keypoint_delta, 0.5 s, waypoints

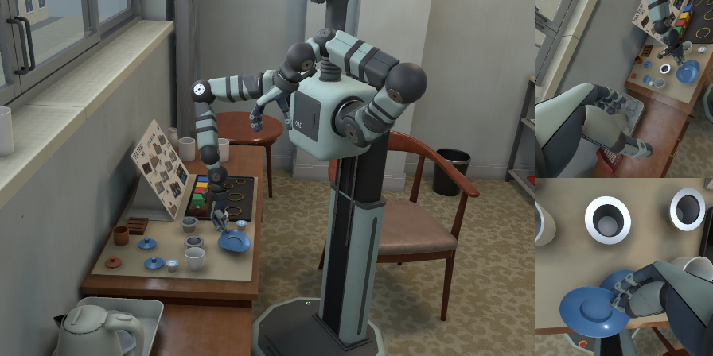R -102 977 1649, 51 67 -54, -46 75 49, 0, tips 13 33 104, 21 43 105, 4 44 104, -8 34 51. L 38 478 1351, 16 98 -6, 92 -17 -35, 70, tips 13 2 105, 17 -81 105, 3 -81 105, -11 -81 102. Base. Camera 1678, 2 42 91, 100 -4 0

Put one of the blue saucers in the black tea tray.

R521481633490486479494488479t503521491i496489495m500491495r500501497 L500500501503499497495501501t500501500i500500500m500500500r500500500 B500500500
